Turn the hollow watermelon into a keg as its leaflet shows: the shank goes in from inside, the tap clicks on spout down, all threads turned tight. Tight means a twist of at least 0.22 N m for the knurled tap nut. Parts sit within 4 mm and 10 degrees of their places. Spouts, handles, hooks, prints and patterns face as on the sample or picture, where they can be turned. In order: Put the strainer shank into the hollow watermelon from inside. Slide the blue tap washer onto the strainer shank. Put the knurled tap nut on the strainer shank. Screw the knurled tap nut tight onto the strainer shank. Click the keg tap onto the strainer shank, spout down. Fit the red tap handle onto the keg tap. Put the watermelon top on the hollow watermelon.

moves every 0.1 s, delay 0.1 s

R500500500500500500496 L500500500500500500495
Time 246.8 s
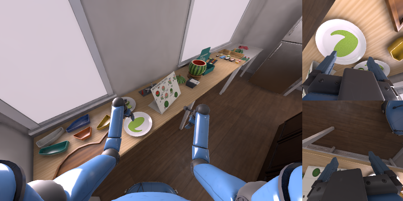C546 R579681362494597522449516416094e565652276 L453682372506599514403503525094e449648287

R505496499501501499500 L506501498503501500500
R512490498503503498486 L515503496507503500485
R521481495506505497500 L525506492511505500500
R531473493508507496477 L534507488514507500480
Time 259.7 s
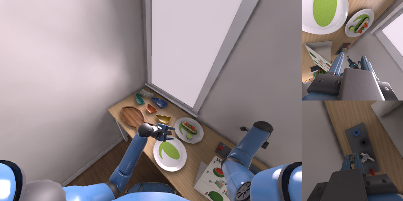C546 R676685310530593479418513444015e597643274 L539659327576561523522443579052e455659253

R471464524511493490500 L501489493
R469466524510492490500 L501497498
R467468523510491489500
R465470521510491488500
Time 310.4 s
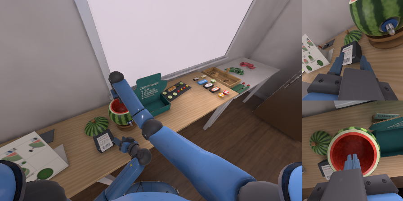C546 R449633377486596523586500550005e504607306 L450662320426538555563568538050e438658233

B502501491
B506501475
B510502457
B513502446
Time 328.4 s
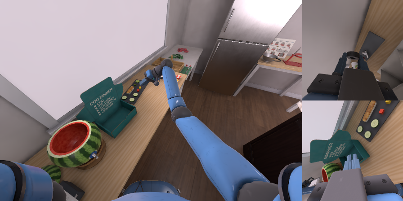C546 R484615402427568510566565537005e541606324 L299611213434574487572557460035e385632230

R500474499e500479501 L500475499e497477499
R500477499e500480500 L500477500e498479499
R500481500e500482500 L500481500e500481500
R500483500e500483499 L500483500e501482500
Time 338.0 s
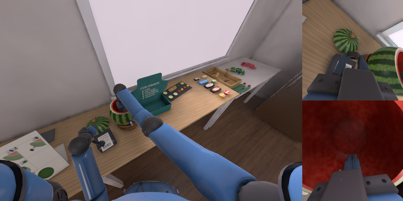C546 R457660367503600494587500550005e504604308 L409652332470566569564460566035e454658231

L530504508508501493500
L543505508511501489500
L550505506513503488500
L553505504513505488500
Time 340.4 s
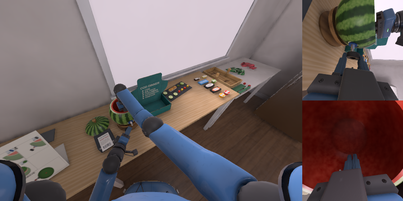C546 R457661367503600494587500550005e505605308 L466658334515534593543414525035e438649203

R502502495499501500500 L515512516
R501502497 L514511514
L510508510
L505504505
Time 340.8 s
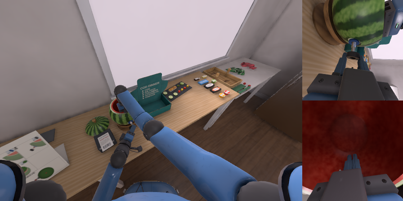C546 R458662365503600493587500549005e506609306 L472662340515534593544414525035e437653210

L502501501
hold
R500499499
hold
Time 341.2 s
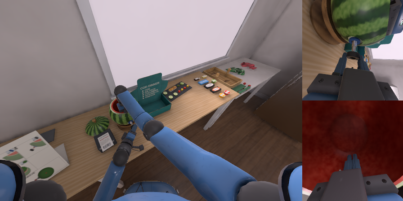C546 R458662365503600494587500549005e506609306 L473664342515534593544414525035e437653213

L500499500
L497500504
L494500508
L492499511
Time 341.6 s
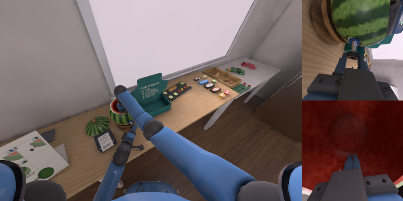C546 R458662365503600493587500549005e506609306 L473664342515534593544414525035e438653213

L492499512
L493500511
L495499509
L497499505
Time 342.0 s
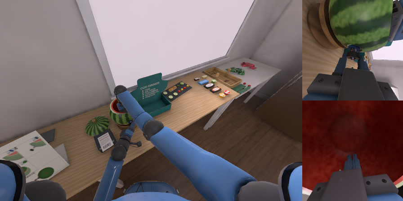C546 R458662365503600493587500549005e506609306 L469664347516534593544414525035e442655216

hold
hold
L500499500501500500513
hold
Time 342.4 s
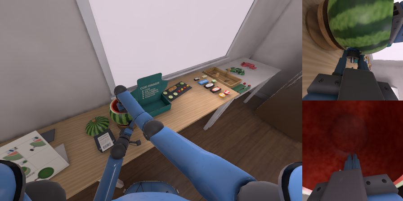C546 R458662365503600494587500549005e505609306 L469664349516534593544414525035e443655217

hold
hold
L500500500
hold
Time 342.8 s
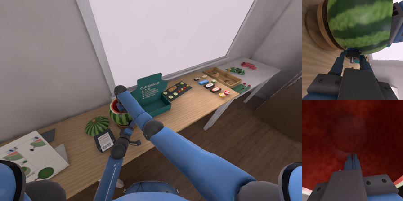C546 R458662365503600493587500549005e506609306 L469663349516534593544413524048e443655217

L499500500501497501500
L499500500503492503500
L499501501505489504500
L499500501506488504500
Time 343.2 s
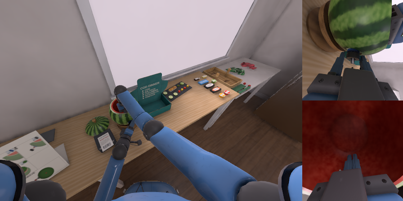C546 R458662365503600493587500549005e506609306 L468664349509532594544414525048e441655217

L498498501507486504500
L498498501508485504500
L498498501508485504500
L497498500508484504500
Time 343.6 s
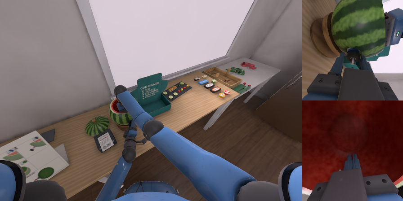C546 R458662365503600493587500549005e506609306 L468664350488522597544414525048e438656222

L497497500508484505500
L498497500508485505500
L499498499508485504500
L499499499507487504500
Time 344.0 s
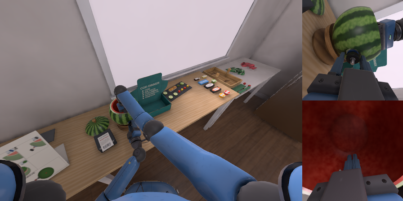C546 R458662365503600493587500549005e506609306 L467663350465509593544414525048e440658231

L499499499505490503500
hold
L500499499501499500500
hold
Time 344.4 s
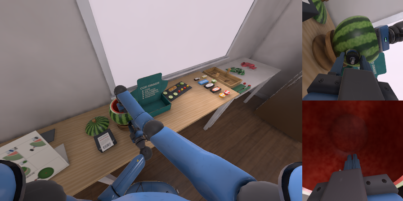C546 R458662365503600493587500549005e505609306 L466663350451500587544414525048e443659237

L500500500500500500480
hold
hold
hold
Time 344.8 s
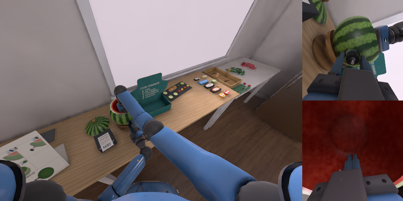C546 R458662365503600493587500549005e506609306 L466663350451500587544414525048e444659237

hold
hold
hold
L501500498
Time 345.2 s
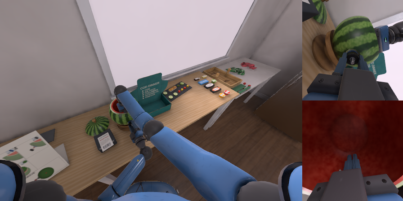C546 R458662365503600493587500549005e506609306 L466663350451500587544414525035e444659237

L501500498500500500504
hold
hold
hold
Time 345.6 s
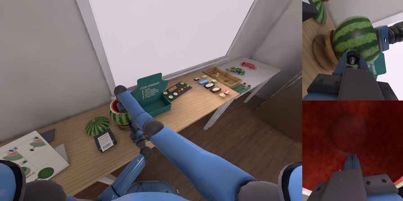C546 R458662365503600493587500549005e506609306 L466663350451500587544414524035e444659237

hold
hold
hold
hold
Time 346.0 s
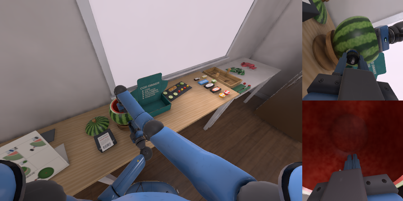C546 R458662365503600494587500549005e506609306 L466663349451500587544414525035e443659237

L500499500493500513500
L500499499485500527500
L500499499479500537500
L500499500475500543500
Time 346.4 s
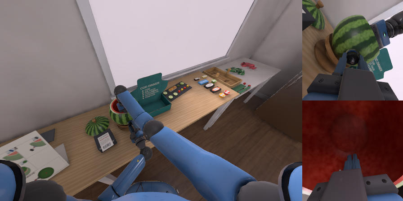C546 R458662365503600493587500549005e506609306 L466663349451500587560428534035e443659237

L500500500474500545500
L500500500474500546500
L500499500474500546500
L500499500474500546500
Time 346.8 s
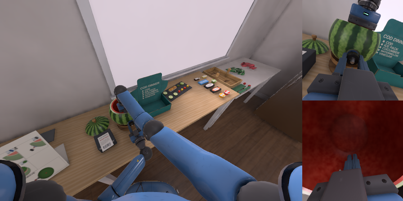C546 R458662365503600493587500549005e506609306 L466663349451500587587497549035e443659237

L500500499474500546500
L500500499474500547500
L501499500474500547500
L500499500474500546500
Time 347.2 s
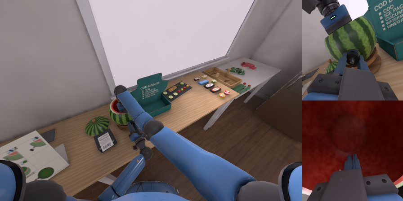C546 R458662365503600493587500549005e506609306 L466663349451500587561571534035e443659237

L500500500474500546500
L500500500474500546500
L501500499473500546500
L501500499473500546500
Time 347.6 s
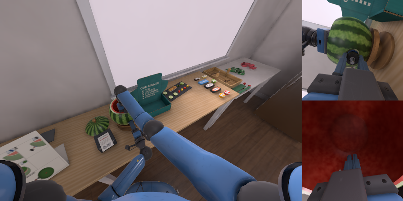C546 R458662365503600493587500549005e506609306 L466663350451500587497600498035e444659237

L501500499474500546500
L501500499474500547500
L501500499473500546500
L500500499473500546500
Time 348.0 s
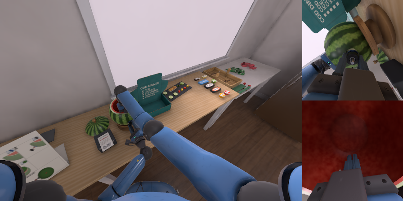C546 R458662365503600493587500549005e506609306 L466663350451500587434565463035e444659237

L500501499473500547500
L500501499474500546500
L500500499474500546500
L500500499473500547500
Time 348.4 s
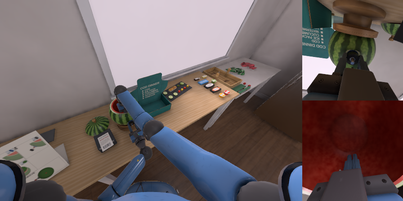C546 R458662365503600493587500549005e505609306 L466663350451500587413490451035e444659237

L500500499473500547500
L500500499474500545512
L500500499477500539500
L500500499482500531500
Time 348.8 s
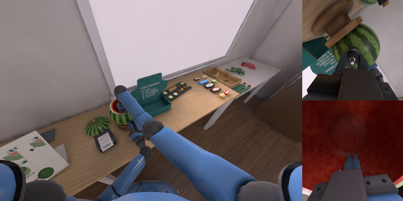C546 R458662365503600493587500549005e506609306 L466663350451500587447421470035e444659237

L500500499490500518500
L501500500498500504500
L501499500507500488500
L500499500515500474500
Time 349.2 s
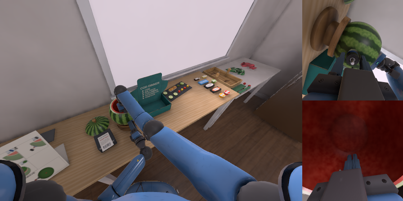C546 R458662365503600493587500549005e506609306 L466663350451500587473405484047e444659237

L500500500521500464500
L500500500524500458500
L500499500526500455500
L500499500526500454500
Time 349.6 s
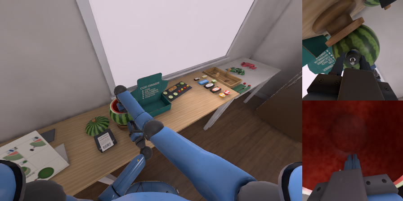C546 R458662365503600493587500549005e506609306 L466663350451500587431439461047e444659237

L500499500526500454500
L500500499526500454500
L500500499526500454500
L500500500526500455500
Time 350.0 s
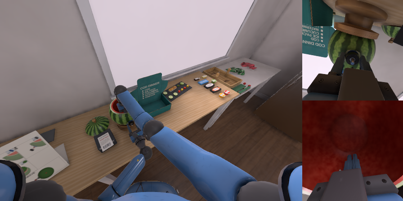C546 R458662365503600493587500549005e506609306 L466663350451500587414516451047e444659237

L500499500526500454500
L500499500526500454500
L500500500526500454500
L500500500526500455500
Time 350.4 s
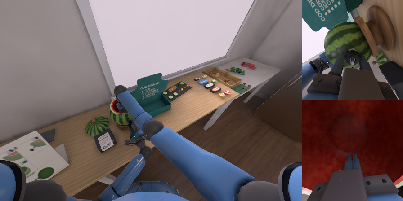C546 R458662365503600493587500549005e506609306 L466663350451500587451582472047e444659237

L500499500526500454500
L500499500526500454500
L500500500526500454500
L500500500526500454500
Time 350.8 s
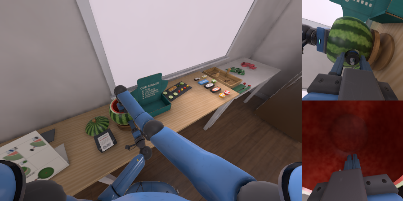C546 R458662365503600493587500549005e506609306 L466663350451500587518598510047e444659237

L500500500526500454500
L500499499526500454500
L500499499526500455500
L500500500526500455500
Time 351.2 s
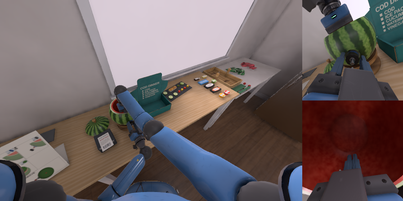C546 R458662365503600493587500549005e506609306 L466663350451500587569561539047e444659237

L500500500526500454500
L500500500526500454500
L501499500526500454500
L500499500526500454500
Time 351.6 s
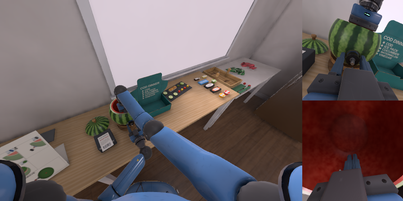C546 R458662365503600493587500549005e506609306 L466663350451500587584475548047e444659237

L500500500526500454500
L500500500525500456482
L500499500522500461500
L500499500518500469500
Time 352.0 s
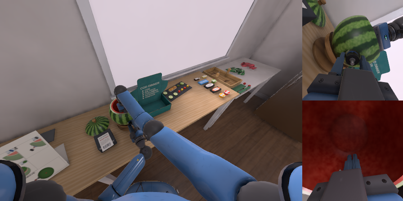C546 R458662365503600493587500549005e506609306 L466663350451500587543413524047e444659238

L500500499510500483500
L500500499503500495500
hold
L500500500500500500500
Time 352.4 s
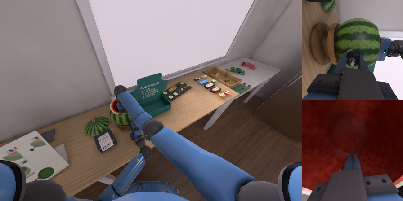C546 R458662365503600493587500549005e506609306 L466663350451500587515402509035e444659237

hold
hold
L500500500493500513500
L500500500485500526500
L500500500479500536500
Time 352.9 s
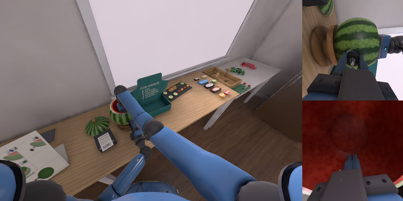C546 R458662365503600493587500549005e506609306 L466663350451500587529405516035e444659238

L500500500475500543500
L500500500474500545500
L500500500474500545500
L500500500474500546500
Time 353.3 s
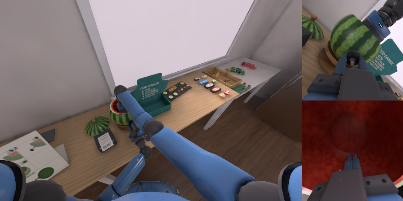C546 R458662365503600493587500549005e506609306 L466663351451500587577453543035e444659238

L500500500474500546500
L500500500474500546500
L500500500474500546500
L500500500474500546500
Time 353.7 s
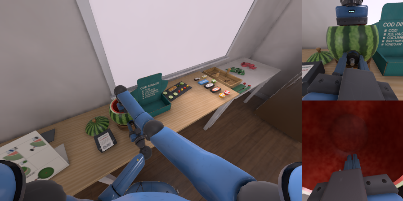C546 R458662365503600493587500549005e506609306 L466663351451500587583531547035e444659238

L500500500474500546500
L500500500474500545500
L500500500474500545500
L500500500474500546500
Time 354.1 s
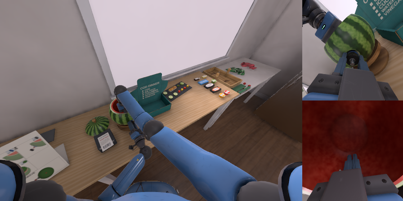C546 R458662365503600493587500549005e506609306 L466663351451500587538590521035e444659238

L500500500474500546500
L500500500473500546500
L500500500473500546500
L500500500474500545500
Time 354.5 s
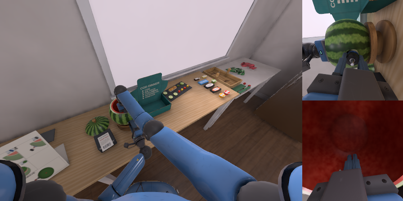C546 R458662365503600493587500549005e506609306 L466663351451500587469593482035e444659238

L500500500474500545500
L500500500474500546500
L500500500474500546500
L500500500474500546500
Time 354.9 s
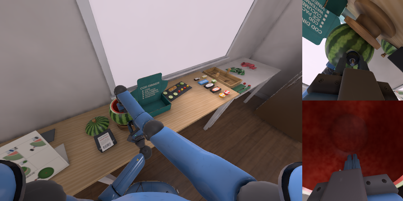C546 R458662365503600493587500549005e506609306 L466663351451500587420538455035e444659238

L500500500474500546500
L500500500474500546500
L500500500474500545500
L500500500474500545500
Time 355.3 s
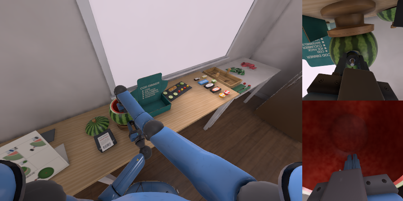C546 R458662365503600493587500549005e506609306 L466663351451500587417469453035e444659238

L500500500474500545512
L500500500477500539500
L500500500482500531500
L500499499490500518500
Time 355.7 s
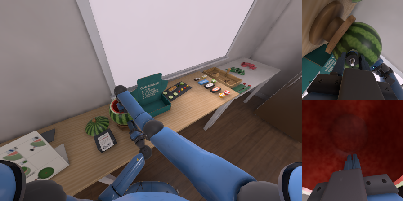C546 R458662365503600493587500549005e506609306 L466663351451500587463409479047e444659238

L500499499498500503500
L500499500507500488500
L500499500515500475500
L501500500521500464500
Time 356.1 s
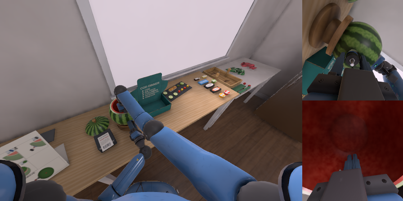C546 R458662365503600493587500549005e506609306 L465663351451500587460411477047e444659238

L501500500524500457500
L500499499525500455500
L500499499526500454500
L500500500526500454500
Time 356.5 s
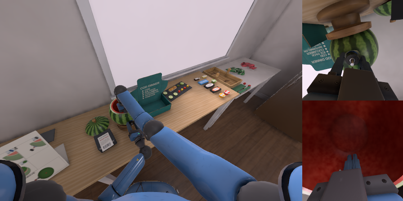C546 R458662365503600493587500549005e506609306 L465663351451500587418466454047e444659238

L500500500526500455500
L500500500526500454500
L500500500526500454500
L500499499526499454500
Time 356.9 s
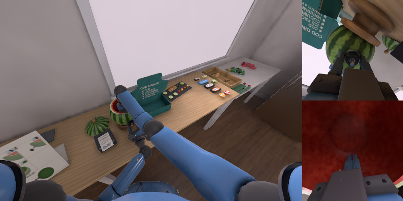C546 R458662365503600493587500549005e506609306 L466663351451500587422545456047e444659237

L500499499526499454500
L501500500526500455500
L500500500526500455500
L500499500526500454500
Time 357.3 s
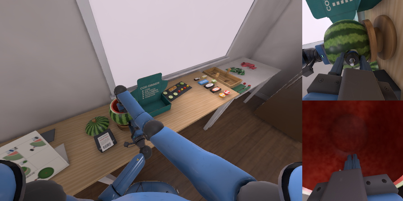C546 R458662365503600493587500549005e506609306 L466663351451500587475596486047e444659238

L500500499526500454500
L500500499526500454500
L500500500526500455500
L500499500526500455500
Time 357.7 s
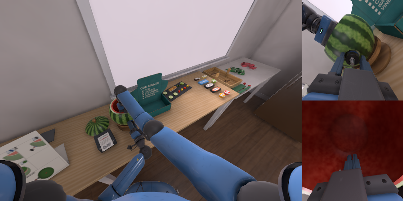C546 R458662365503600493587500549005e506609306 L465663351451500587535592520047e444659238

L501499500526500454500
L501500500526500454500
L500500499526500454500
L500500499526500454500
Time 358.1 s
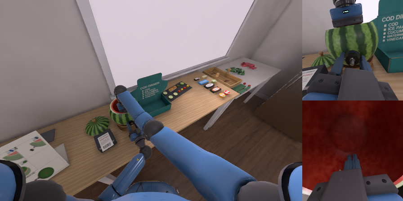C546 R458662365503600493587500549005e506609306 L466663351451500587582534546047e444659238

L500499500526500455500
L500499500526500455500
L500500500526500454500
L500500500526500454500
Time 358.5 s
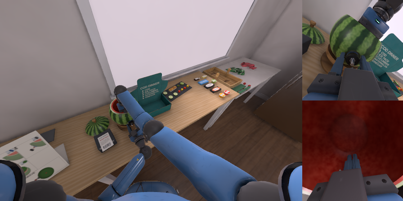C546 R458662365503600493587500549005e506609306 L466663351451500587578456544047e444659238

L500500499526500455481
L500499499523500461500
L500499500517500470500
L500500500510500483500
